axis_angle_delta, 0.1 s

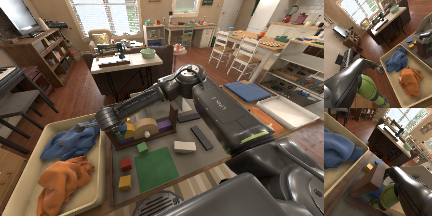R 472 75 913, 0 -1 -100, 100 -1 0, 56, tips 14 10 125, 24 81 126, 6 82 126, -10 42 57, -22 41 52. L 296 415 1195, 0 0 -100, -100 0 0, 96, tips 15 12 123, 23 -106 124, 6 -106 125, -10 -40 66, -21 -39 60. Base. Head -20 45. Camera 98 -25 1384, 66 -24 -71, -34 -94 0

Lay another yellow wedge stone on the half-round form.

right position: 0.0 0.0 0.0; gripper: 6.3; thumb: 0.1 -0.3 0.0; index: 0.0 0.4 0.0; middle: 0.0 0.4 0.0; ring: 0.0 -0.1 0.4; little: 0.1 -0.1 0.4
left position: 0.0 0.0 0.0; rotation: 0.80 -0.61 0.00 0.1; thumb: 0.0 0.0 0.0; index: -0.1 0.0 0.0; middle: 0.0 0.0 0.0; ring: 0.0 0.0 0.0; little: 0.0 0.0 0.0
base: 0.0 0.0 0.0
